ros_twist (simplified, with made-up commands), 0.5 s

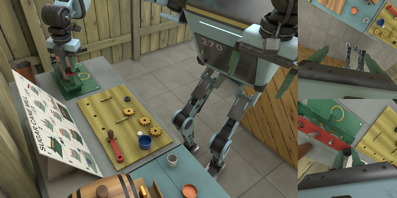R 541 -420 126, 1 -1 -100, -52 86 -1, 24. L 385 206 316, 0 0 -100, 0 -100 0, 110. Base. Camera 876 307 641, -55 -49 -67, -68 73 2

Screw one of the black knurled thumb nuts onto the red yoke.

right_twist: {linear: {x: -0.002, y: 0.001, z: -0.001}, angular: {x: 0.00, y: 0.00, z: -2.13}}
right_gripper: {position: 0.000}
left_twist: {linear: {x: 0.000, y: 0.000, z: 0.000}, angular: {x: 0.00, y: 0.00, z: 0.00}}
left_gripper: {position: 0.110}
cmd_vel: {linear: {x: 0.000, y: 0.000}, angular: {z: 0.000}}
